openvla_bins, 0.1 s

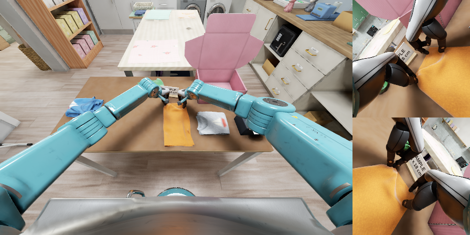R 37 -84 735, 0 58 81, -39 -75 54, 17, tips 15 25 124, 15 70 125, 6 43 74. L -65 -91 726, 0 58 82, -39 75 -53, 0, tips 15 -40 125, 17 -53 126, 7 -45 63. Base. Head 0 54. Camera 1365, 0 -58 -81

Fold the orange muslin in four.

128 128 128 128 128 128 39 128 128 128 128 128 128 128 128 128 128 128 128 128 128 128 0 128 128 128 128 128 128 128 128 128 128 128 128 128 128
